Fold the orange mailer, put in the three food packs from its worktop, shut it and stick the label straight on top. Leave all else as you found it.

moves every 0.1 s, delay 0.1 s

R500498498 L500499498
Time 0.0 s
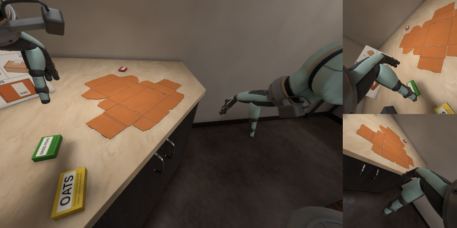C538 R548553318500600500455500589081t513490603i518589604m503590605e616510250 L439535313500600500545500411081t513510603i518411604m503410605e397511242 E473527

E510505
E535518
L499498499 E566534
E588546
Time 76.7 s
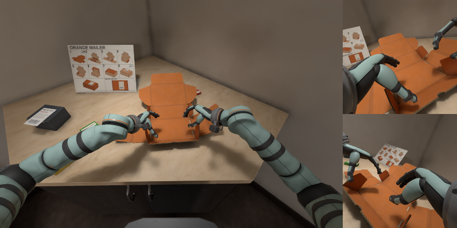C544 R516598347442581509463464586031t513517605i517560605m504561605e599599275 L483605345555583511502512401081t513512602i517411604m503410605e395589282 E500541

R513496518508487490500t501507498i500494499m500497499 L507496510502515509500t500484504i500509502m500506501
R511497518508487489500t500501500i500499500m500499500 L507495510503514509500t501500500i500498499m499500500
R509499518508487489500t500507499i500496499m500497499 L507495509503514510500t500501500m500499500
R507500517508487489500t500499501i500502500m500501500 L507496509503515510500t500505499
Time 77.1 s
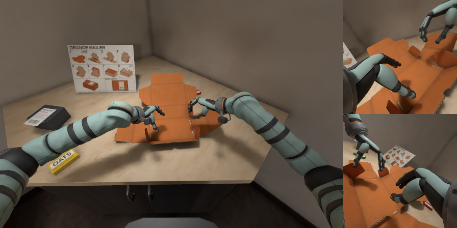C544 R522598355454588508441463572023t513521604i517556605m504558605e602590282 L485604350544590504477515404077t513506604i518419607m503413605e397581290 E500541

R504500515507487490500m500501500 L507497508503515509500m500499500
R502501514507487490500t500497501 L507499507503515510500
R500502514508487489500 L507501507503515510500
R500502514508487489500 L508509507502515509500
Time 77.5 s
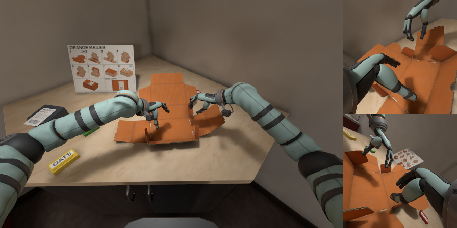C544 R525599363466593510423466554025t513521605i517558605m504559605e598584289 L488604354529596499453513413081t513510603i518415605m503410605e401574296 E500541

R500503514508487490500 L509518507502515510500
R499503515508488490500 L509524506503514510500
R499503515507488489500 L509527505503514510500
R500503514507487489500 L509530504503515510500
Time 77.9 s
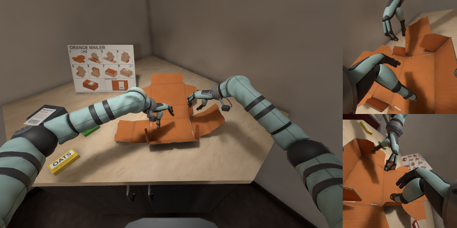C544 R525601370478596516409474533025t513520605i517558605m504559605e591580296 L492612357514599497433508426081t513510603i518415605m503410605e408573300 E500541

R499502514508487489500 L509529503503515509500
R499503514508487489500 L506525501503511507500
R500503514507487490500 L502518500
R500505512507489491500 L500514499
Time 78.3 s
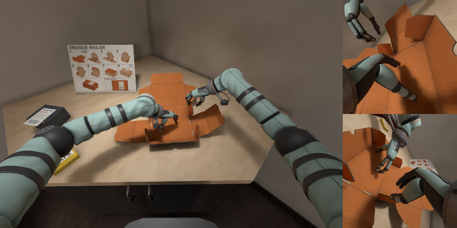C544 R525603378491597525401489509026t513520605i517558605m504559605e580574303 L495626359500600500418500442081t513510603i518414605m503410605e418577302 E500541

R499509508506492492500 L499513498
R499507504503495495500 L500508498
R500503501 L499506498
Li500496499
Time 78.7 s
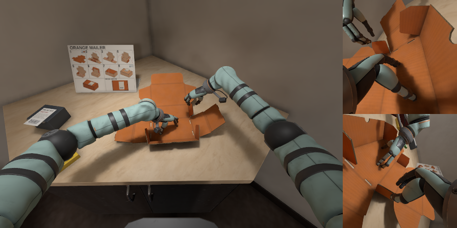C544 R525606382497595530400498497026t513520605i517558605m504559605e576573306 L495630360501600501419501442081t513510603i518414605m503409604e418579302 E500541

hold
Li500496499m501502502
L500505499i500499500
R500498500
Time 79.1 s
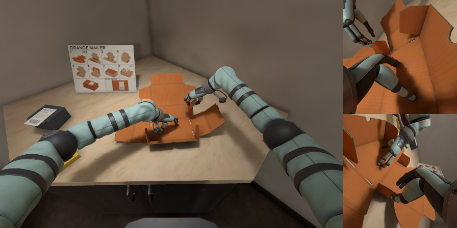C544 R526607383497595530400498497026t513520605i517558605m504559605e576573306 L495630360502600502419502442081t513511603i518410604m503410604e418579302 E500541

R500498501 Li500501500
Lm501501502
hold
Lm501501502
Lt500499500
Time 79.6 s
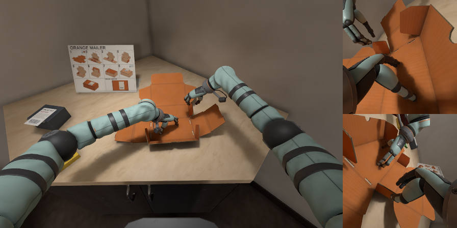C544 R525606383497595530400498497026t513520605i517558605m504559605e576572306 L495630360502600502419503442081t513511603i518411604m503410605e418579302 E500541

R501502500t500505499i500498500m500497500
R501510501t500506499i500496500m500496500
R501517501t500506500m500496500 Lt500499500
R501519501i500496500m500496500 Lt500498500
R501516501t500503500i500496500m500496500 Lt500498500
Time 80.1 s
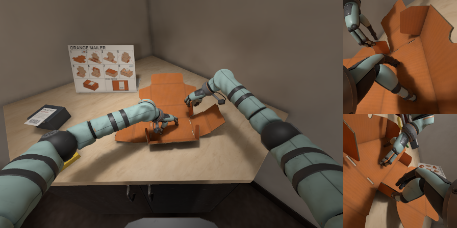C544 R526611384497595530400498497017t513525604i517555605m504555605e574574306 L495630360502600502419503442081t513511603i518411604m503410605e418580302 E500541

R500509501t500504500m500495500 Li500499500
Rt500504500i500496500m500495500 Lt500493502i500504501m500504501
Rt500504500i500496500m500495500 Lt500483504i500511503m500508501
Rt500504500i500496500m500495500 Lt500476503i499515503m500510501
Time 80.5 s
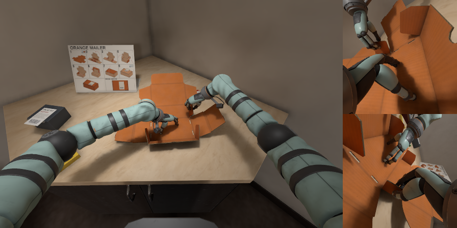C544 R525616384497595530400498497008t513529604i517551605m504550605e573576306 L495630360502600502419503442081t513509603i518411604m503410605e418580302 E500541

R499499499t500504500i500496500m500495500 Lt500479503m500509501
R497499499i500496500m500499500 Lt501487503i500503501m501506501
R496499499t500499499i500496500 Lt501495501i500498500m500503500
R496499500t500503499m500498499 Lt501500500i501496499m501501500
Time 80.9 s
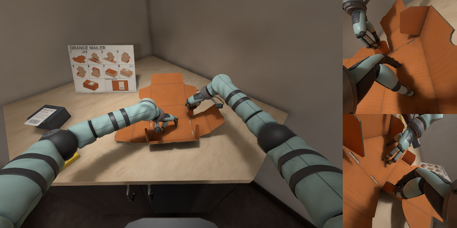C544 R525616384497595530400498497002t513532605i517546605m504546606e572576306 L495629360500600501419501442072t512501605i517421607m503413605e418579302 E500541

Rt501512496i500495498m500495498 Lt501503500i501494499m500500501
R500500497t502521492i499490495m500492497 Lt501504500i500494499
R501500487501500500500t503525489i499487493m500491496 Lt501505499i500495499m500499501
R502503478503500500500m501491495 Lt500505498
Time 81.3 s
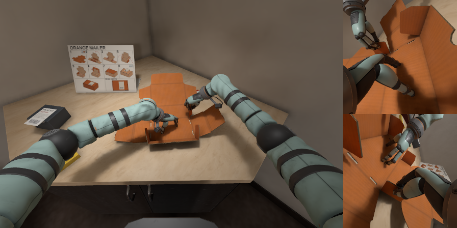C544 R524616383497595530400498498000t513534604i517544605m503546605e573576305 L495629360501600501419501442076t512502606i518415606m503413605e419579302 E500541

R503508474505500501500i500486493 Li500498499
R503512475506500501500 Lt500506498m500498500
R502516478507499501500
R501517483506499501500 Li500497499
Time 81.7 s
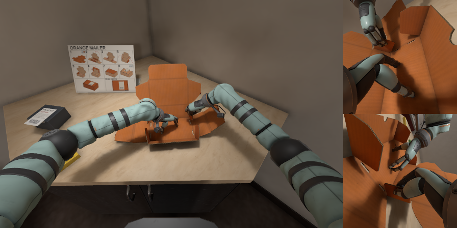C544 R525618374497592538400498497000t512534604i516544605m504545605e584585298 L495630360501600501419501442079t512505604i517415605m503412605e418579302 E500541

R501511491
R501504497500500500500
hold
hold
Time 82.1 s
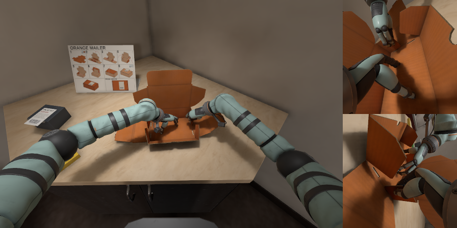C544 R525622370496590544400497497000t511534604i516544605m504545604e588590293 L495630360501600501419502442081t512507604i517414605m503412604e418579302 E500541

L498490499498499500500t501504500i500497499m500497501
L497475499497497499500t500511497i500490496m500491497
L497469499497492496500t499517491i500483490m500485491
L495472497496487493500t498518487i500482488m500484488
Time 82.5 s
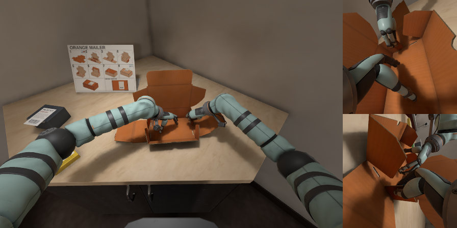C544 R525622369496590543400497496000t511534604i516544604m504545604e588590292 L495625360502600499420501440081t513512603i517410604m503408604e417577302 E500541

Rt506523489m500492497 L493475497496486491500t498514489i500485488m500487490
L493477498496486490500m500492494
L492478497495486491500t502503497
L491480497495486491500t501501499
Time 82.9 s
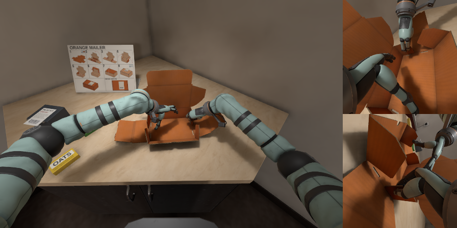C544 R525622369496590543400497496000t511534604i516544605m504545605e588590292 L492613359517598495437507423081t510531590i517390590m503391592e409573300 E500541

L491485497496485491500t502500499
L491490497496485491500t501500499
L491494497496486491500
L491496497496486491500
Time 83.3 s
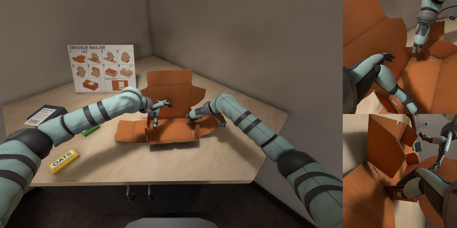C544 R525622369496590543400497496000t511534604i516544605m504545605e588590292 L489607358530595494454509412081t513531589i518390590m503390591e404573298 E500541

L492498497496486491500
Rt507523489 L491498497496486491500
L491499496496486491500
L491500496496486491500
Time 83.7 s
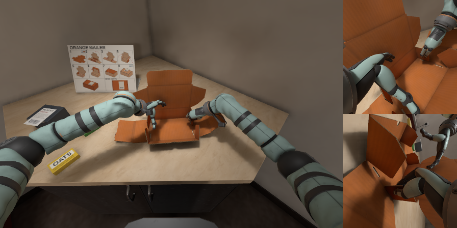C544 R525622369496590543400497496000t512534604i516544605m504545605e588590292 L485606357544590496476508403081t513531589i518389590m503390591e399577293 E500541

L490501496496486491500
L490500496496485491500
L491500496496485491500
L491500496496486491500
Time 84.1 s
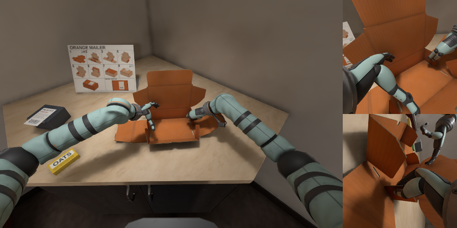C544 R525622369496590543400497496000t512534604i516544605m504545605e588590292 L481606356557582503499504400081t513531589i518389590m503390591e396582288 E500541

L491500496496486491500
L491501496495486491500
L491501496495486491500e497508491
L491500496496486492500
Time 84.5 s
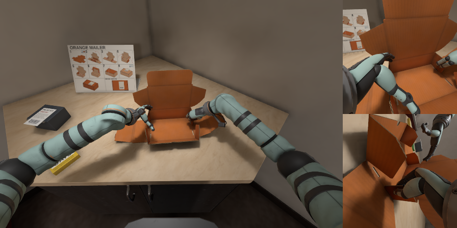C544 R525622369496590543400497496000t512534604i516544605m504545605e588590292 L477607354568573512524494403081t513531589i518389590m503390591e394588282 E500541

L491500496496486492500
L492500496496486492500
L495500497498491495500
Rt508523488
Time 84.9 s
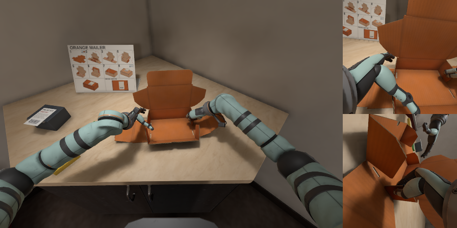C544 R525622369496590543400497496000t512534604i516544605m504545605e588590292 L473607354572566522540485410081t513531589i518389590m503390591e393591279 E500541

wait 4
L501499499
hold
hold
hold
L502507498
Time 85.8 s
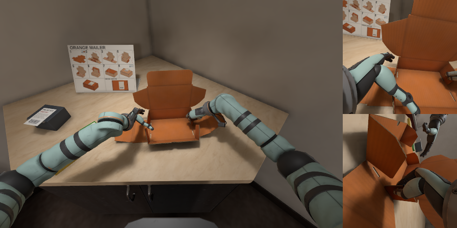C544 R525622369496590543400497496000t512534604i516544605m504545605e588590292 L473607353572565523542484411081t513531589i518389590m503390591e394592278 E500541

L505514497
L513510498
L519503500
L514501500
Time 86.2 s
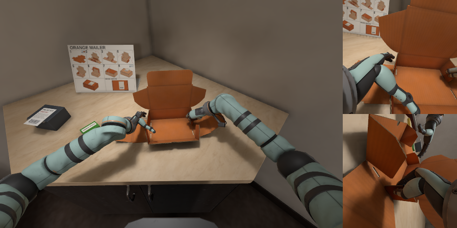C544 R525622369496590543400497496000t512534604i516544605m504545605e588590292 L477612353573565523542484411081t513531589i518389590m503390591e398596278 E500541

L505502499
hold
hold
Li500501500
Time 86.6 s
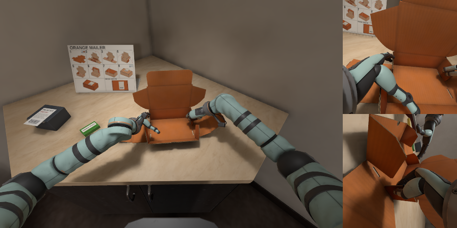C544 R525623369496590543400497496000t512534604i516544605m504545605e588590292 L479613353572565523542485411081t513531589i518389589m503390591e399597279 E500541

hold
L501500500
L501501500
L500503499
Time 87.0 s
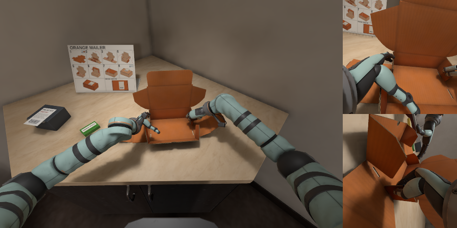C544 R525623369496590543400497496000t512534604i516544605m504545605e588590292 L479613353572565523542485411081t513531589i519390589m503390591e399597279 E500541

Rt508523489m500491496 L500505499i499500501
L500505499i497500501
L500504500
Li494502501
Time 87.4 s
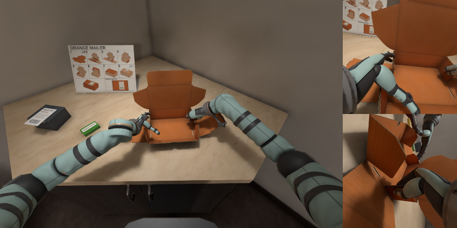C544 R525622369496590543400497496000t513534604i517544605m505545605e588590293 L479614353572565524543486411081t513531589i522389589m503390591e399598278 E500541

hold
Li493502501
Rt506518492i500490495m499493496 Li492502501
R500500500t502506498i500496499m500497499 Li491503502
R500498500t500499500i500501500m500501500
R501497501t500499500i500501500 Li490503502
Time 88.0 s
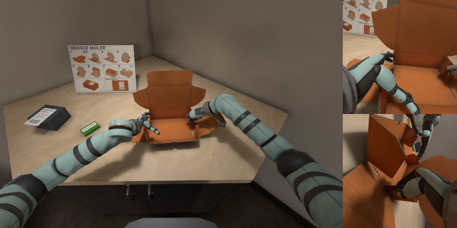C544 R525622369496590543400497496000t513534604i517544605m504545605e588590293 L479614354572565525543487411081t513531589i522389589m503390591e399598278 E500541

R500494501t500499500i500502500m501502500 Li489504502
R500479500t500498500i500502500m501502500
R499464499500501500500t500495500i500506500m500506500 Li488506503
R498463497499502502500t500489500i500512500m499511500
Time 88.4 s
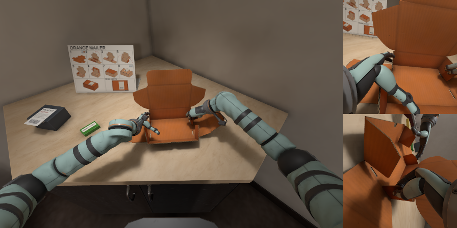C544 R525618369496590543400497497003t512531604i517546605m505548605e588588293 L479614354572565525543487410081t513531589i521388588m503390591e399598278 E500541

R497470495496504504500t500485500i501516500m499515500 Li488506503
R495480494494508506500t500482500i501518500m499517500 Li488507503m501500499
R493490493492511508500t500481500i501519500m499518500
R493494492490512510500t500481500i500519500m499518500 Li488508503m502499500
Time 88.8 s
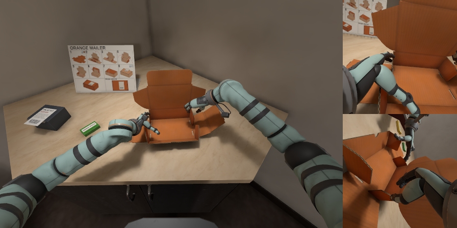C544 R523605367493592537401490507040t512514605i517566605m504566605e592583295 L479614354572565525542488410081t513531589i520388589m503390590e399598278 E500541

R493495491490512510500t501481499i500518500m500518500
R494496491491512509500t501485498m500515500 Li487508504
R493496490491512509500i500507499
R493496490491512510500 Li487508504m501501500
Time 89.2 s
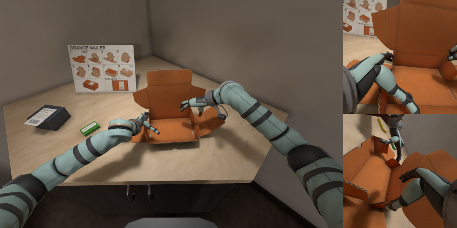C544 R520604363485596525406478527081t513492604i518587605m504587605e594585293 L479614354572565525542488410081t513531589i519389588m504388590e399598278 E500541

R493495491491512510500t500498500 Li487509504
R493496491491512510500
R493497490491512509500 Lm501501501
R492497490490512509500 Li487510504
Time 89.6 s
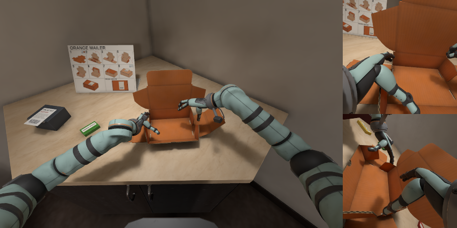C544 R517602358475595516417470548081t513489603i518589604m504589605e595587290 L479614354572565525542488410081t513531589i519389589m504389590e399598278 E500541

R492498491490512510500 Li487510505m501501501
R491499490491512510500
R490500489491512509500 Lm500501501
R490500488491512510500
